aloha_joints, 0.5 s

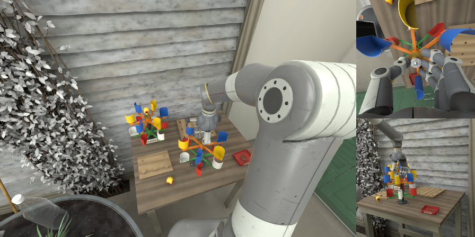R joints 21 13 23 114 -23 63 -12, 519 0 242, 0 0 -100, 100 1 0, 24, tips 0 -24 176, 30 21 178, 0 24 179, -30 19 178. Torso joints 786. Base. Camera 23 154 842, 74 -3 -68, -4 -100 0
[0.362, 0.229, 0.404, 1.998, -0.408, 1.096, -0.203, 0.16, 0.000, -0.024, 0.176, 0.030, 0.021, 0.178, 0.000, 0.024, 0.179, -0.030, 0.019, 0.178, 0.786, 0.000, 0.000, 0.000]

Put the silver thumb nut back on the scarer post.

[0.232, 0.221, 0.259, 1.997, -0.364, 1.094, 0.738, 0.06, 0.000, -0.023, 0.176, 0.030, 0.022, 0.178, 0.000, 0.020, 0.178, -0.030, 0.020, 0.178, 0.786, 0.000, 0.000, 0.000]
